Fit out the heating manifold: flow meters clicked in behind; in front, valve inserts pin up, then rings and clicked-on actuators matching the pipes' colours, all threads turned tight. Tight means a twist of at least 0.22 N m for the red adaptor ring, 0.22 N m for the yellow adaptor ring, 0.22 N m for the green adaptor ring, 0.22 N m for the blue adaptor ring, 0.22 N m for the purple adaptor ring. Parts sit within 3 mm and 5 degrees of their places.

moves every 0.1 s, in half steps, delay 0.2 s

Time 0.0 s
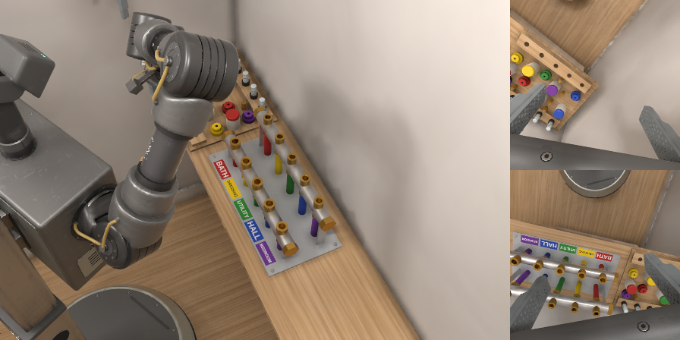C554 R454762480500600500423500564110e478668421 L404760572500600500423500564110e346685545

hold
L497500488500502500500
L494500469500504500500
L488498444500512500500
L483498420500522500500
L481498406500530500500
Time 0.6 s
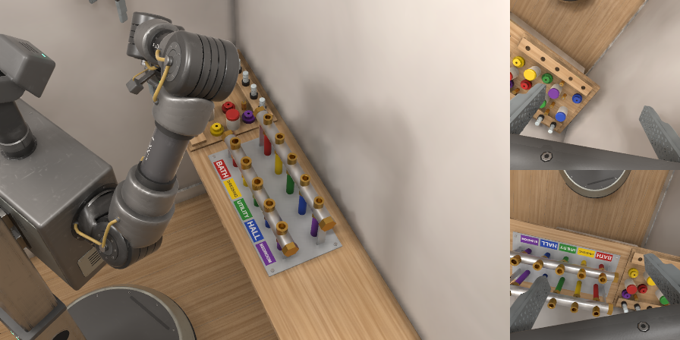C554 R454762480500600500423500564110e478668421 L403760568500600500425500566110e345685545

L480498403500532500500e464486486
L480500403498532499500e470484484
L481500404498530499500e474486484
L484500418497524501500
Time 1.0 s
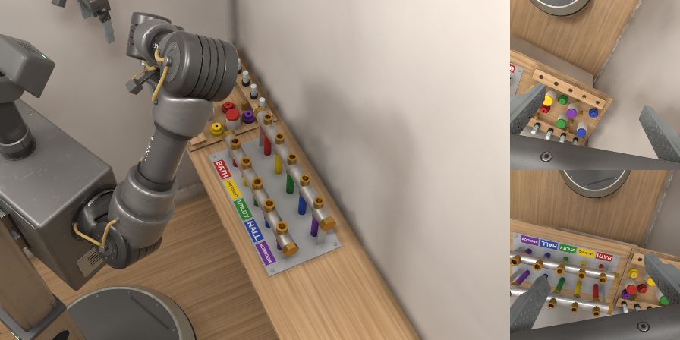C554 R454762480500600500423500564110e478668421 L399760548500600501440499580110e337683543

L487500440497514501500
L494498464498506499500
hold
L499500497
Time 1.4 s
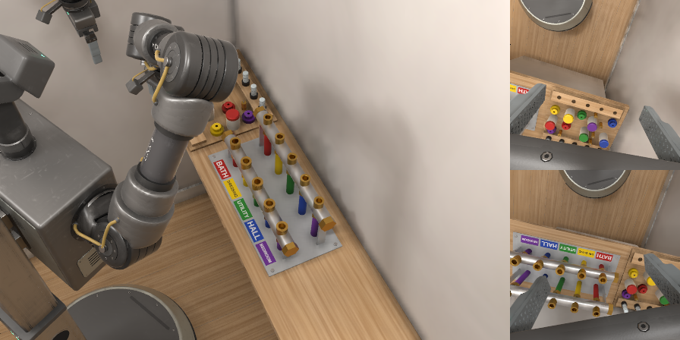C554 R454762479500600500423500564110e478668421 L396760533500600500452500588110e333680540

L500500500499500502500
hold
L501500498
B500500497
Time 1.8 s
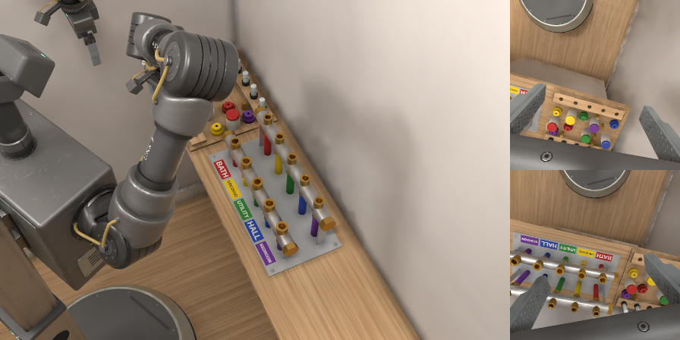C554 R454762480500600500423500564110e478668421 L396760532500600500453500588110e333680540

B500500490
B499500480
B499500469
R502500496 B498500460
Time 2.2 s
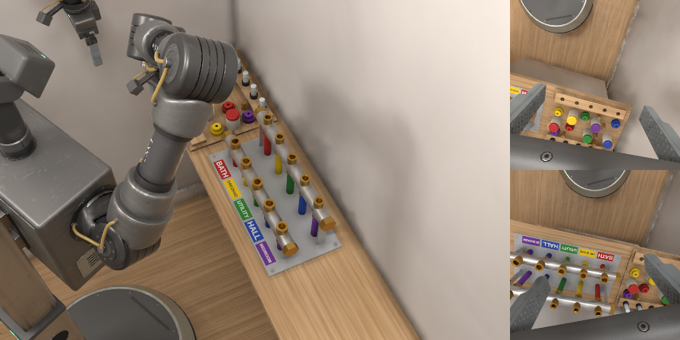C554 R455762478500600500424500565110e478668420 L398760532500600500454500589110e334680540

B498500451
R502500496 L503500499 B498500444
B498500437
L503500499 B497500432
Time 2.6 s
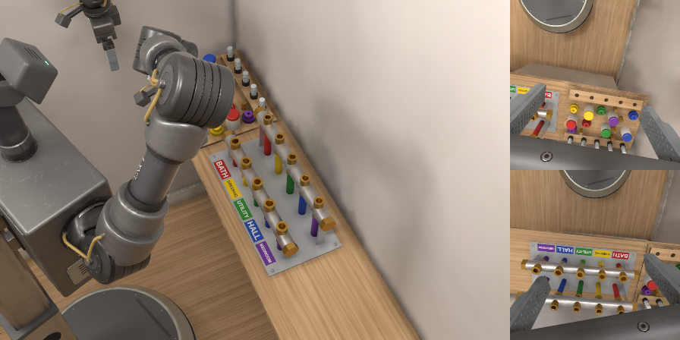C554 R460762469500600500432500573110e477668408 L409760528500600500464500593110e348680544

B497500427
B497500423
L499498497 B497500420
B496500420
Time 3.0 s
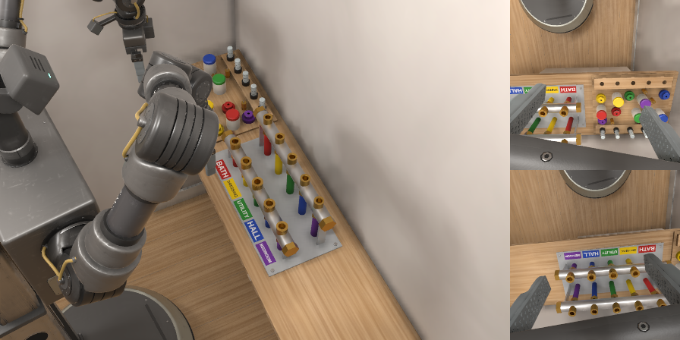C554 R468762450500600500448500585110e472668387 L430760519500600500484500599110e373680547

B496500419
R499498497 B497500421
B497500424
R500500500 B497500429
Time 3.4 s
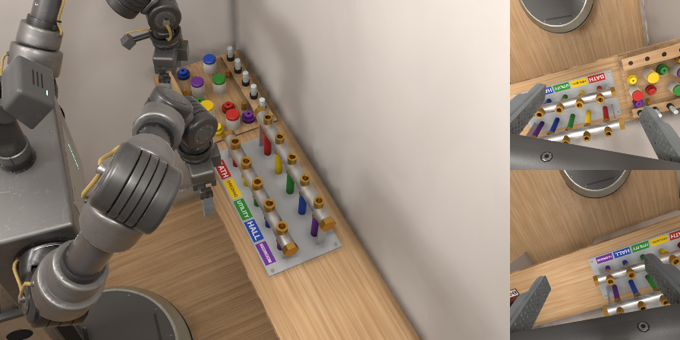C554 R471762423500600500473500596110e459668364 L454760500500600500511500599110e403680543

B497500433
B498500440
B498500447
L499500502 B498500455
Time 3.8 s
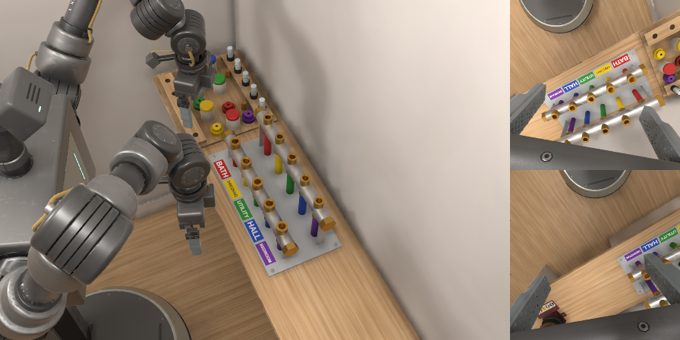C554 R469762402500600500494500600110e444668347 L468760481500600500532500595110e428680534

B498500465
B499500474
L498500504 B500500484
R500500504 B501500493
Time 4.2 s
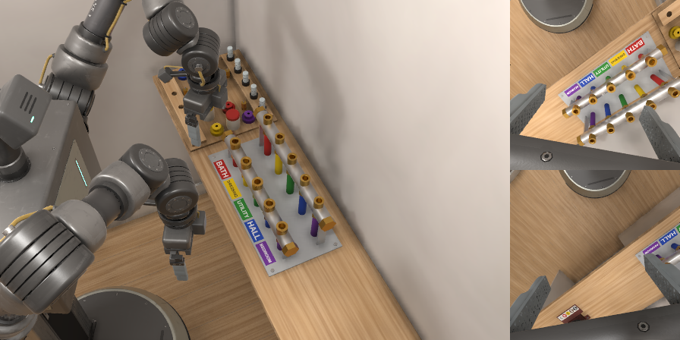C554 R465762390500600500507500600110e433668338 L474760468500600500544500590110e442680525

B507500498
B520500500
B534500499
B546500499
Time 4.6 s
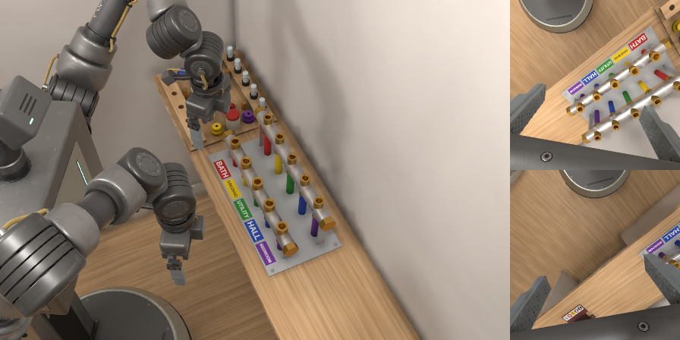C554 R465762389500600500509500600110e431668336 L475760466500600500546500589110e447680523

B554500498
B559500497
B560500497
B556500497
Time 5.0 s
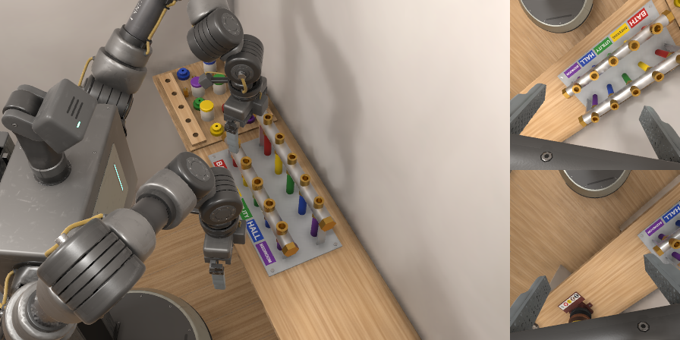C554 R487762386500600500510500600110e449668334 L499760464500600500546500589110e466680521

R496498500 B550500497
B540500497
B527500498
B513500499
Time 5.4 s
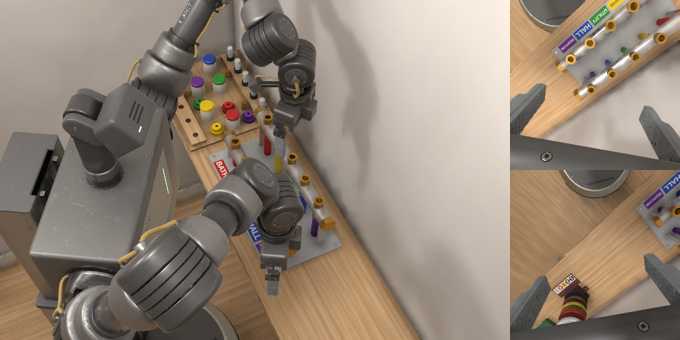C554 R511762383500600500510500599110e473668331 L522760460499600500547500588110e491680518

B503500505
B499500516
B499500530
R503500503 L502502505 B500500543
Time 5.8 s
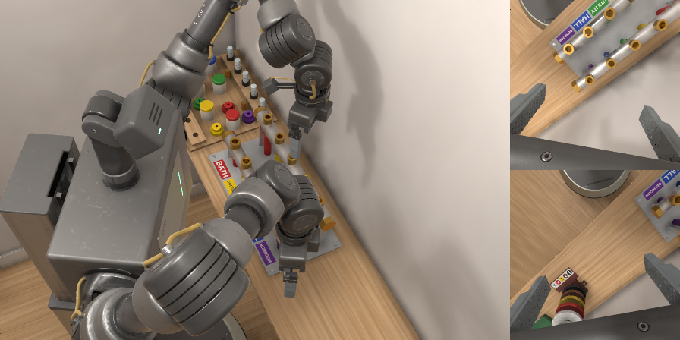C554 R516762382500600500510500599110e481668330 L528760460499600500547500588110e499680517

B500500554
B500500562
B500500570
B500500574
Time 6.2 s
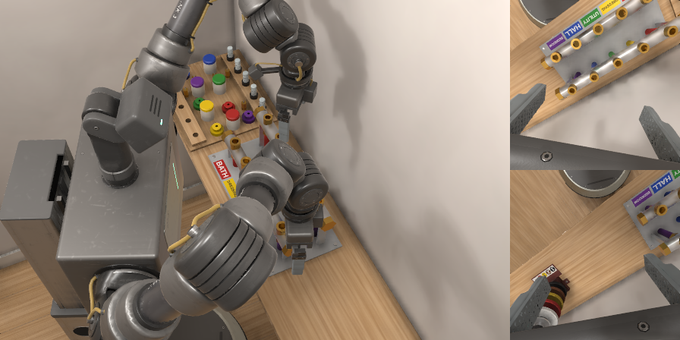C554 R519762396500600500496500600110e490668338 L519760475499600500534500594110e485680525

R497498501 L496498500 B500500575
B500500573
B500500571
B500500567
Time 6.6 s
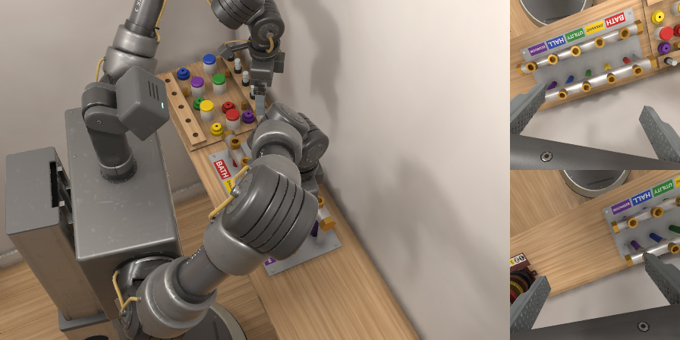C554 R520762418500600500474500597110e505668354 L502760494500600500512500599110e459680536

B500500559
B500500548
B500500535
R502502496 L503500497 B500500522
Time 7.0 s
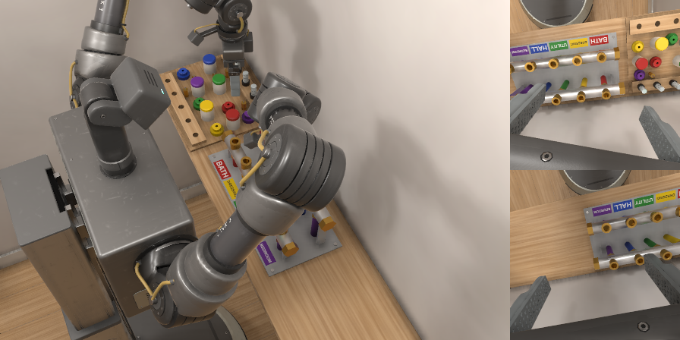C554 R518762435500600500457500590110e515668372 L487760507500600500495500600110e434680541

B500500510
R502500495 L504500495
hold
hold
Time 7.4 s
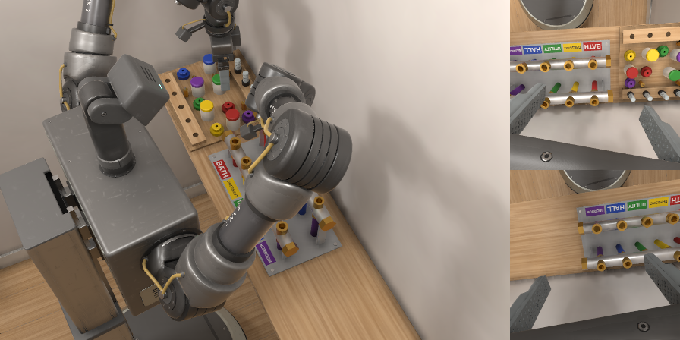C554 R516762442500600500451500587110e518668379 L480760512500600500487500599110e424680541

hold
R499500502
hold
hold
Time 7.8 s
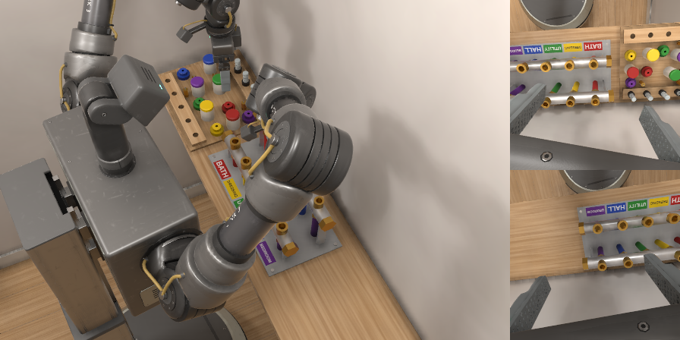C554 R516762441500600500451500587110e518668378 L481760511500600500487500599110e425680541

hold
R513500486500502500500 L505500509
R527500473500506500500 L509506519
R545500457500516500500 L518530532
R557500446500528500500e537520446 L526558544501500498500
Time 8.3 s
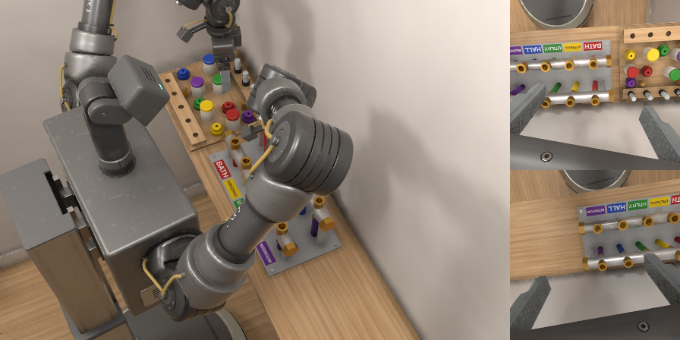C554 R517762440500600500451500587110e518668377 L481760512500600500487500599110e425680541

R561500442500536500500e545528439 L531582558500500496500
R561502437500540500500e545532437 L534594566501500494460
R556500433498540499500e533526436 L535600570501500494460
R551500431498540499500e527528435 L535600568501500494460e528580550
